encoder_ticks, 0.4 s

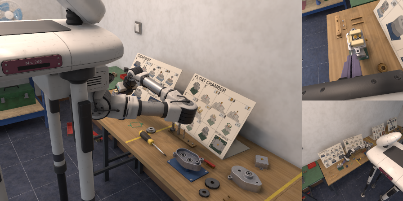R joints 32 81 -86 130 -99 60 9, 549 342 126, 0 64 -77, 100 0 0, 2. Torso joints 665. Base. Camera -163 -848 753, 56 71 -43, 80 -60 6
2411,2971,1074,3528,917,2726,2146,2,665,0,0,2048

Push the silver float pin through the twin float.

2389,2973,1074,3514,910,2724,2156,0,665,0,0,2048
